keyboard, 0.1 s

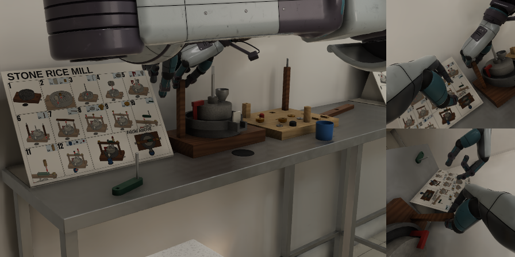R -37 212 1385, -43 77 48, -80 -7 -60, 6, tips 22 38 153, 25 72 155, 9 56 79. L -91 189 1224, -11 91 41, 41 42 -81, 26, tips 22 -26 153, 22 -91 155, 9 -54 93. Base. Camera 419, 0 25 97, 100 0 0

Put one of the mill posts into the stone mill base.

R> f2 x6 L> x1
